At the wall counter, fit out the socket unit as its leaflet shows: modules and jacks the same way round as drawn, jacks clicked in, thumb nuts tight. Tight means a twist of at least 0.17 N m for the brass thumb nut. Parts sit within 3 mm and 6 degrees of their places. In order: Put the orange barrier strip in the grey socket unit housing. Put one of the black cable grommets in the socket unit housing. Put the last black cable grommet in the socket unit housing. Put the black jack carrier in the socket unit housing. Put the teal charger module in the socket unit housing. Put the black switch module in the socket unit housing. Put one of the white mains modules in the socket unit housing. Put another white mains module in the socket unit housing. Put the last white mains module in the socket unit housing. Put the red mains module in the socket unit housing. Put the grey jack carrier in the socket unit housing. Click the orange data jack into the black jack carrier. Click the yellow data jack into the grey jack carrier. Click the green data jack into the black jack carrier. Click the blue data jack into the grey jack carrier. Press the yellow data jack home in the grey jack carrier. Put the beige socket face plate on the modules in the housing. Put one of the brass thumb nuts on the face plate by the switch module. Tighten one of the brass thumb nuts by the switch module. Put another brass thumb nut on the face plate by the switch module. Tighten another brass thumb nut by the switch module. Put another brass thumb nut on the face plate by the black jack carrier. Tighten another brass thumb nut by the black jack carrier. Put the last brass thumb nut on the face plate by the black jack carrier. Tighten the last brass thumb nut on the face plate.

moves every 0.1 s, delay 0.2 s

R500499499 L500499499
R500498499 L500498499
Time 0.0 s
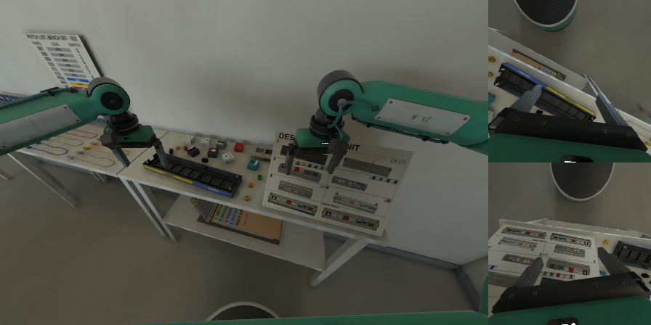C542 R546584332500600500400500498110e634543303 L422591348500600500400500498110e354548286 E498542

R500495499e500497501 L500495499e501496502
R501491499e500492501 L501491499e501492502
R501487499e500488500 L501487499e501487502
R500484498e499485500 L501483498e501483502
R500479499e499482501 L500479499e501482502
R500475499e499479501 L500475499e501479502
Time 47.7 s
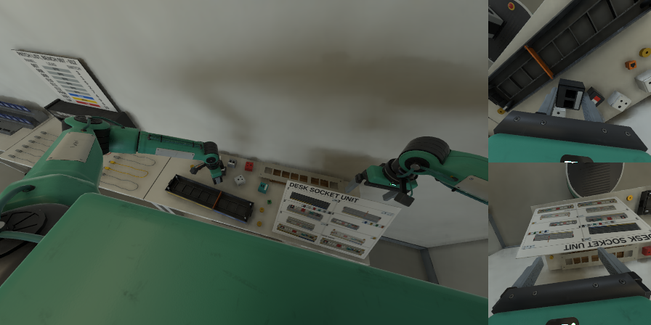C556 R605632307500600500403500525110e660560234 L467690354499600501467499594047e390587332 E514555

L540501453500528500500e536511513
L537502457500527500500e538509513
L534503461500524500500e537509511
L524506471500517500500
L514510482500511499500
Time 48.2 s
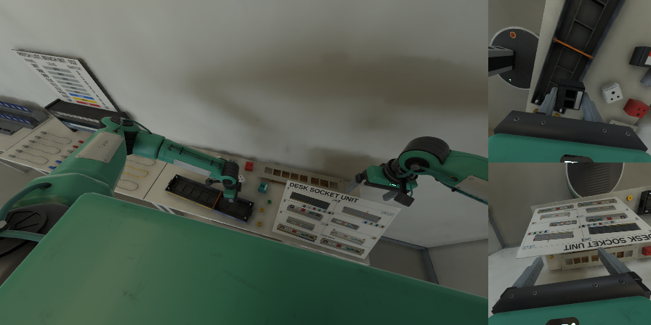C556 R605632307500600500403500525110e660560234 L488691330500600501518499598047e406593338 E514555

L506513491499506499500
L502513495
L500511498
L500508499
L499504499
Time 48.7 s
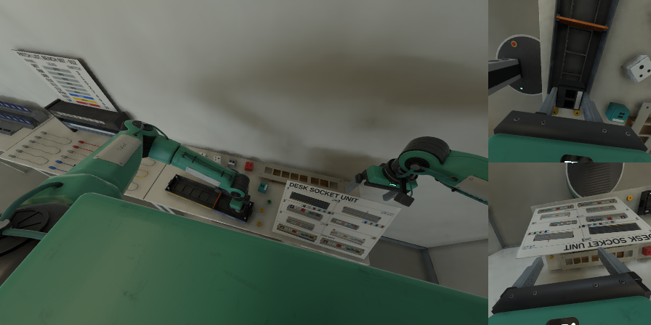C556 R605632307500600500403500525110e660560234 L496697321500600500536500593047e416598339 E514555

L499501499
hold
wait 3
L498499500
hold
hold
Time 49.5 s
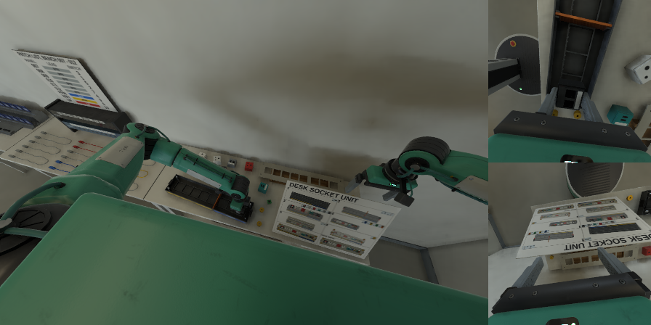C556 R605632307500600500403500525110e660560234 L496699321500600500536500593047e416599339 E514555

hold
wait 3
L500506499501501500500
L501513500
L501517500
L500517499
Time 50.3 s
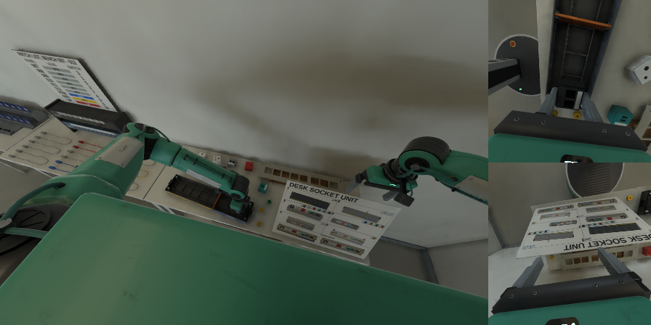C556 R605632307500600500403500525110e660560234 L496700321500600500537500593047e416600339 E514555

L499514499
L499508499
L499503499
hold
hold
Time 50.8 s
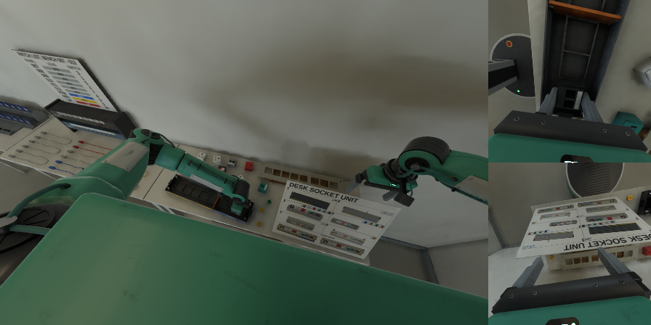C556 R605632307500600500403500525110e660560234 L496708321500600501537500593047e419604337 E514555

hold
L499502500
L499504500
L499504499
L499503499
hold
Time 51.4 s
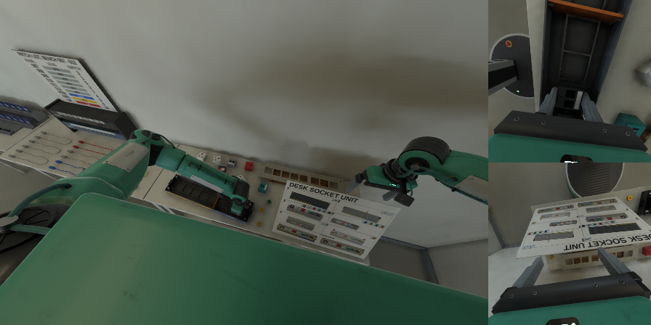C556 R605632307500600500403500525110e660560234 L496709321500600501537500593047e419605337 E514555

L499500499500500499511
hold
hold
hold
hold
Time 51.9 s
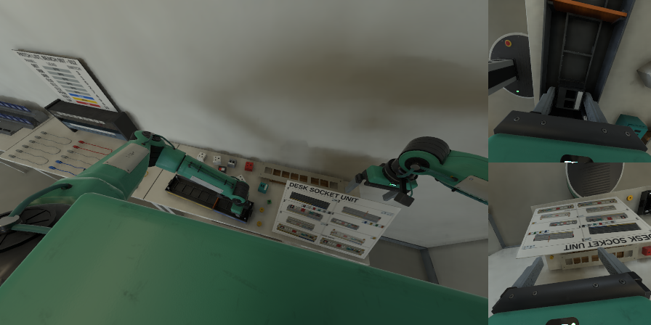C556 R605632307500600500403500525110e660560234 L496710321501600501537499593058e419606336 E514555

hold
L499492500
L499482500e499488506
L499470500
L500463500500503500508
L508467509500515500500
L517477520500528501500
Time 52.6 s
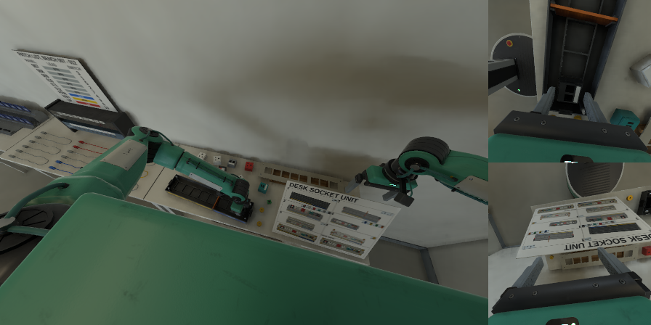C556 R605632307500600500403500525110e660560234 L496703321501600501537499593058e417601338 E514555

L524490527500538501500
L526499530500541500500
L526502531500543500500e536484511
L526502530500543500500e537485509
L526501530501543500500
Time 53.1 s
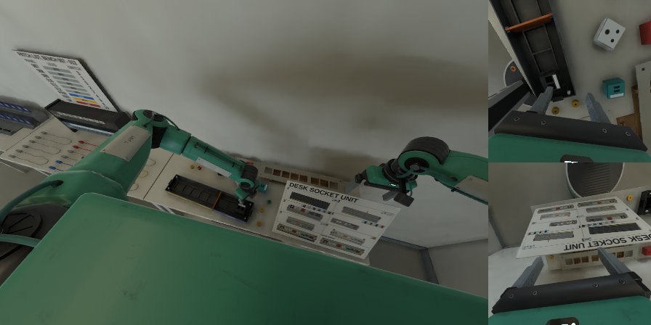C556 R605632307500600500403500525110e660560234 L506694332500600500578500562066e427591345 E514555

L526501530501543500500
L525502530500542500500
L524505529500540499500
L517513520500529499500
L509519511500518500500
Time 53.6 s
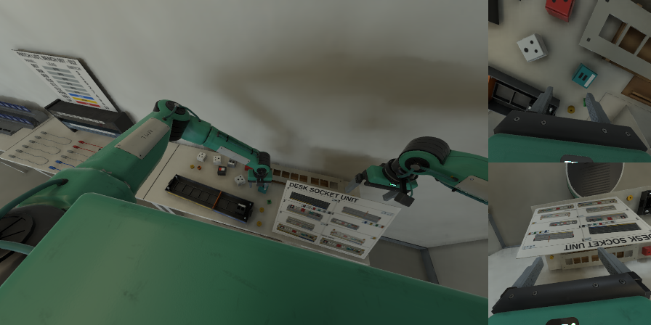C556 R605632307500600500403500525110e660560234 L520695348499600500599501489066e445585347 E514555

L503516504501508500500
L500509500501502499500
L499504499
hold
hold
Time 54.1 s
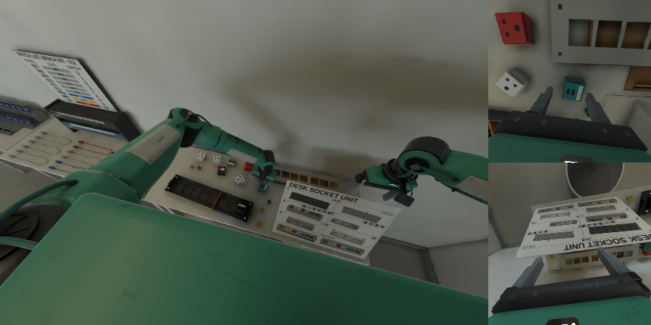C556 R604632307500600500403500525110e660560234 L525702354500600500591500460066e452591345 E514555

hold
hold
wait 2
L502504496e508502498
L505510493
L505516493
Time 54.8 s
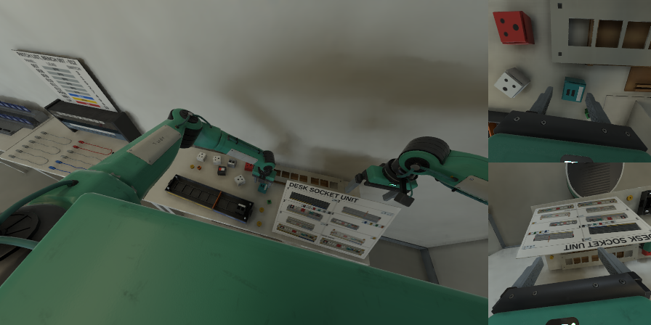C556 R604632307500600500403500525110e660560234 L526703354500600500592500460066e452591345 E514555

L501518496
L499514498500501500500
L499508499
L499503500
hold
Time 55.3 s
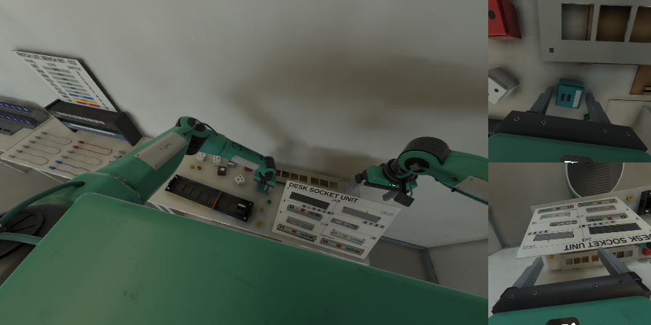C556 R604632307500600500403500525110e660560234 L527711352500600500591500459066e456597342 E514555

hold
L499499499500500500460
L499499499500500500460
L499499499500500500460
L499499499500500500460
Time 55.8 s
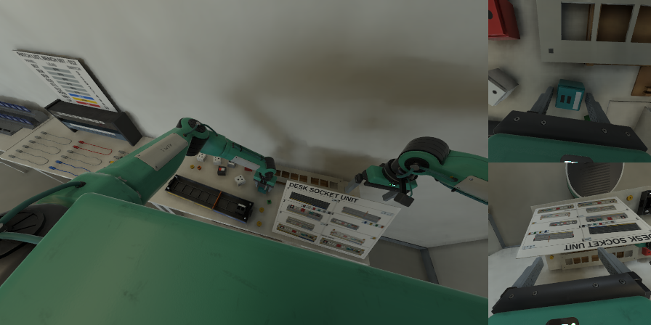C556 R604632307500600500403500525110e660560234 L527712352500600500591500459053e456597341 E514555

L499498499500500500490
L499498499500500500490
L499499500500500500490
hold
L499499499
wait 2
L498490499
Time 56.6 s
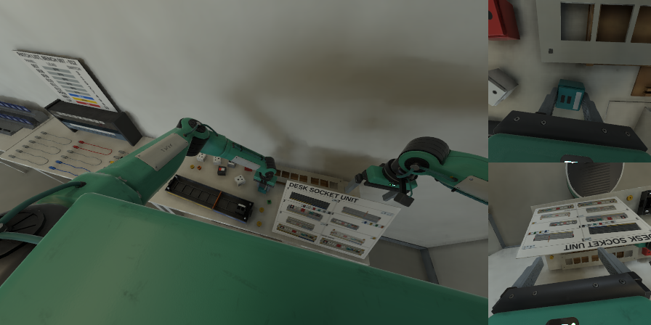C556 R604632307500600500403500525110e660560234 L527712352499600500591501459047e456597341 E514555

L498479499
L499463500e492475511
L497452498500497500500e489466514
L483454493500486500500
L467467486500474500500
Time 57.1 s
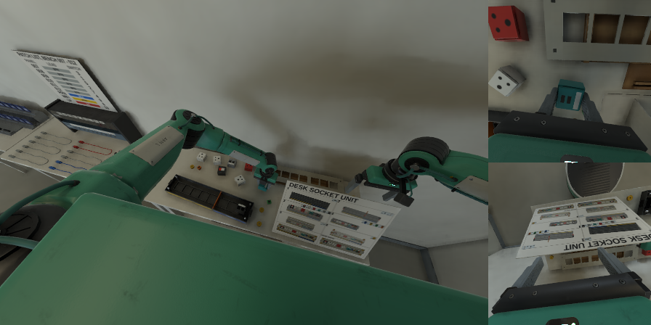C556 R604632307500600500403500525110e660560234 L527701352500600500591500459047e454592344 E514555

L454483482500464500500
L447496479499458500500
L445502478499456500500
L446503478500456500500e450504492
L447503478500455501500
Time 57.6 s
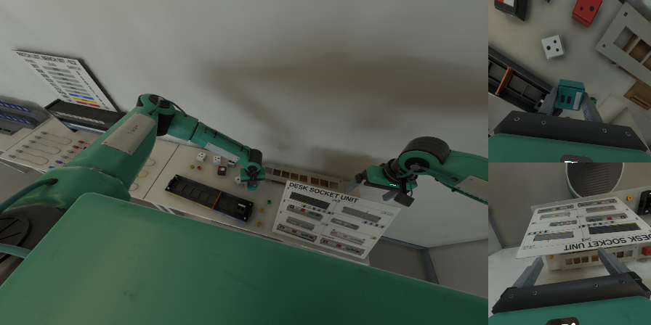C556 R604632307500600500403500525110e660560234 L507690345500600500599500516047e433581348 E514555

L447502478499455500500
L450502480500459500500
L454503481500463500500
L466507486500472500500
L478511491500482500500
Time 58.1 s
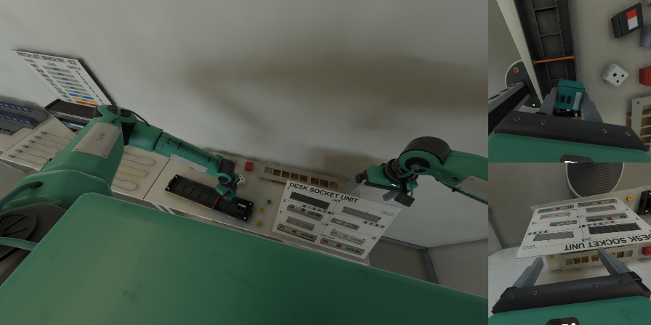C556 R605632307500600500403500525110e660560234 L480691334500600501558499581047e405585341 E514555

L490513496500491500500e497506496
L496513498
L499511499500499500500
L499508499
L499503499500500500500
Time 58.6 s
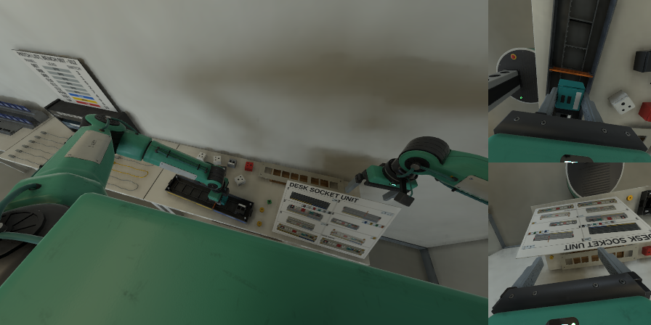C556 R605632307500600500403500525110e660560234 L472697331500600500537500593047e396588335 E514555

hold
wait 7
L499500499
hold
hold
hold
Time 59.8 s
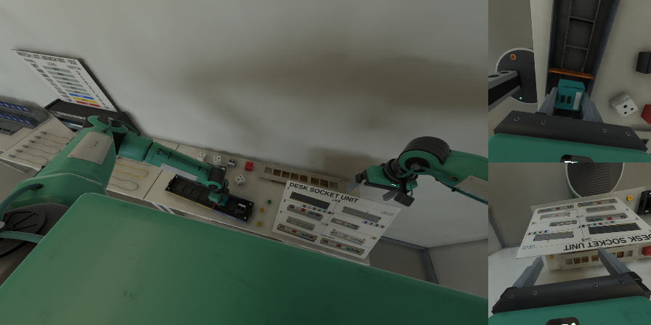C556 R605632307500600500403500525110e660560234 L472699331500600500537500593047e396590335 E514555

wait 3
L500506499
L500513499
L499518499
L499518499
L499514499
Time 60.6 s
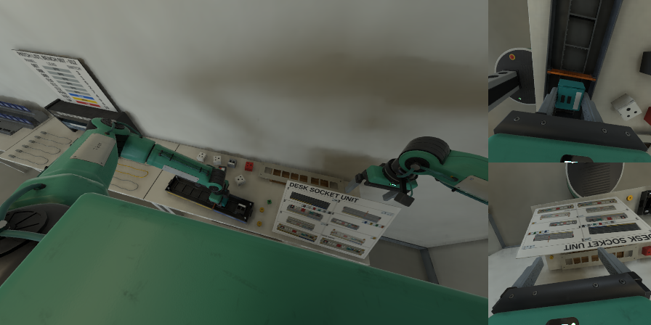C556 R605632307500600500403500525110e660560234 L472703331500600500537500593047e397592335 E514555

L499508499
L499503499500500500500
hold
hold
L500502499
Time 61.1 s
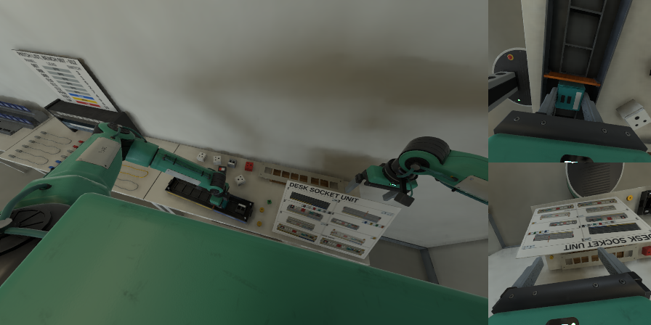C556 R605632307500600500403500525110e660560234 L472708331500600500537500593047e399595334 E514555

L500504499
L499504499
L499503500
hold
L499500499500500500511
hold
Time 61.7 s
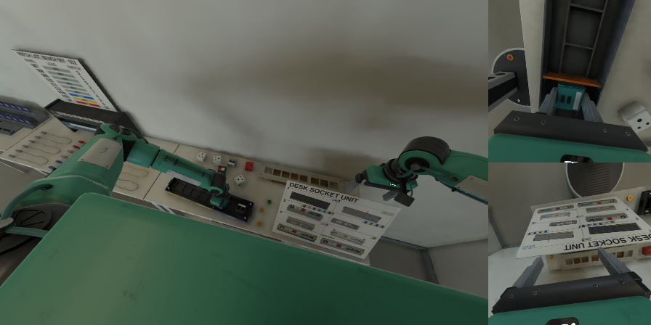C556 R605632307500600500403500525110e660560234 L472710331500600500537500593047e400596334 E514555

hold
hold
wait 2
L500491499
L500480499
L499466500e492479505
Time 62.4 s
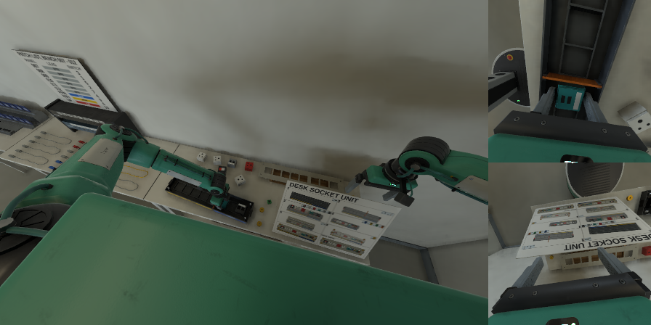C556 R605632307500600500403500525110e660560234 L472711331500600500537500593058e400597334 E514555

L499458503500496500508
L499466516500481500500
L499482529499466500500
L498494538499457500500
L499501540500455500500e502505499
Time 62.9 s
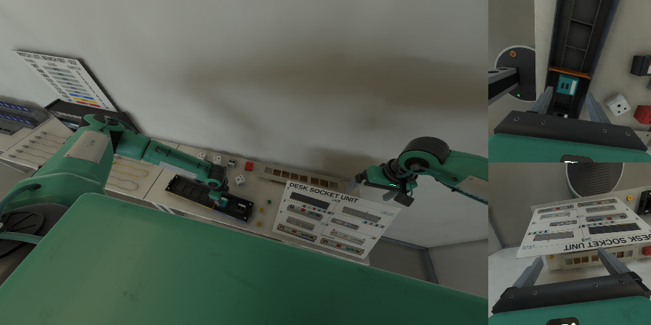C556 R605632307500600500403500525110e660560234 L472695334500600500526500596066e395588335 E514555

L499503541500454500500e506506501
L500502540500454500500e507507501
L499502539500454501500e508509501
L499502539501454501500e511509502
L499502540501454500500e512509502
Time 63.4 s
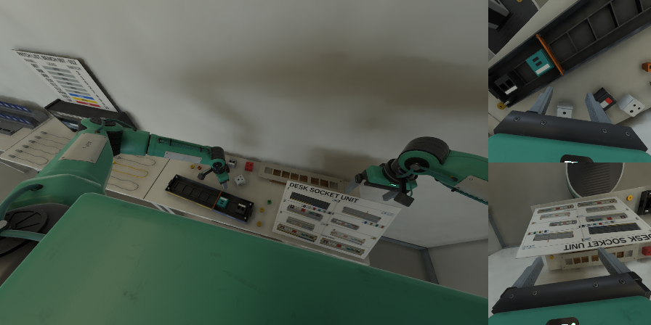C556 R605632307500600500403500525110e660560234 L472695355500600499447501585066e395590334 E514555

L499503538501457500500e514509503
L498512530500466500500
L499519519500478500500
L499518508501489500500
L500510501501497500500
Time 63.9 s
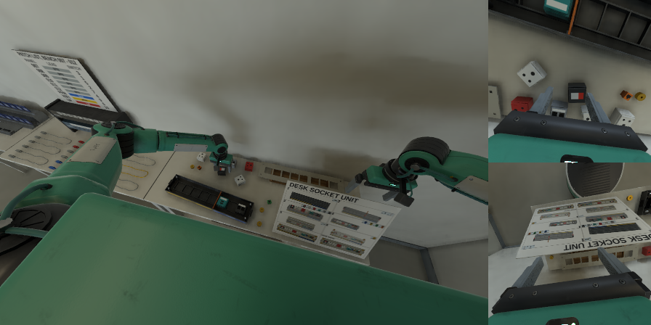C556 R605632307500600500403500525110e660560234 L472697374500600499403500523066e401595335 E514555

L499504499
hold
hold
hold
hold
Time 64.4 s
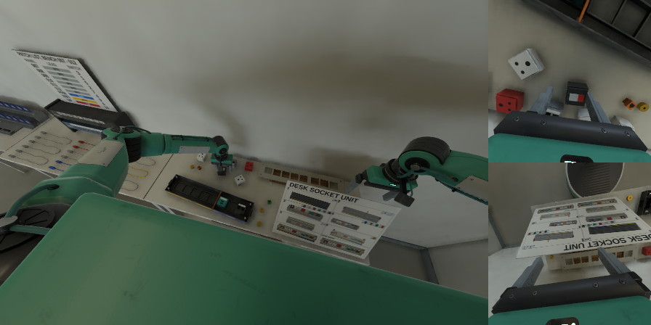C556 R605632307500600500403500525110e660560234 L471703377500600500401500513066e404599335 E514555

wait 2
L494502505501498500500
L489507510501497500500
L489514510500497500500
L492519507500498500500
L496517503
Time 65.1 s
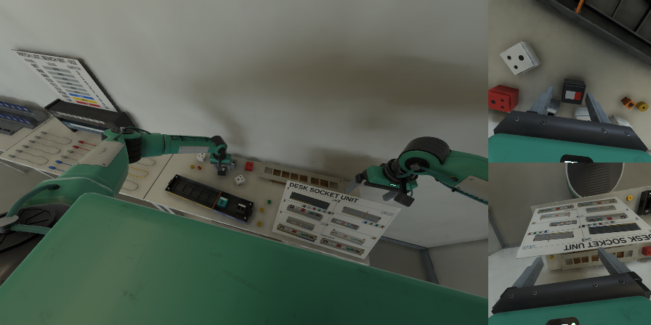C556 R605632307500600500403500525110e660560234 L469705380500600500401500510066e404600334 E514555

L498510500
L499504499
hold
hold
L499499499500500499460
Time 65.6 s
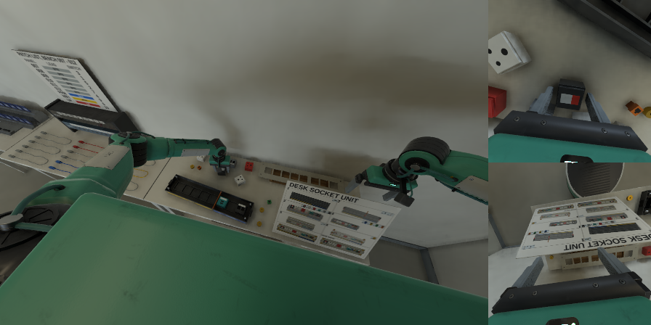C556 R605632307500600500403500525110e660560234 L467712381500600500400500509066e407604333 E514555

L499499499500500499460
L499499499500500500460
L500499499500500500490
L500499500500500500490
L500499500500500500490
L499499499
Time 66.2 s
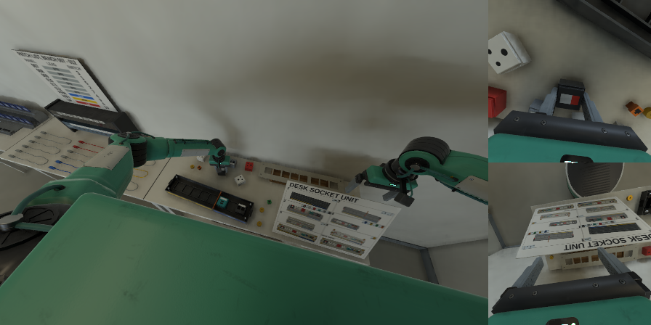C556 R605632307500600500403500525110e660560234 L467712381500600500400500509047e407604333 E514555

hold
L499499499
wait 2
L500489499e499493503
L499477499e493486505
L499459499e485478505
L495448497500503500500e478474503
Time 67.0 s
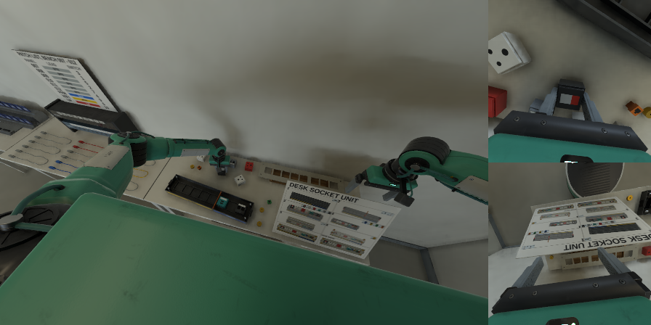C556 R605632307500600500403500525110e660560234 L467711381500600500400500509047e406603333 E514555

L480454491500517500500e470472498
L463471483500532500500
L453488479500541500500
L448498477500546500500
L448502476499547500500
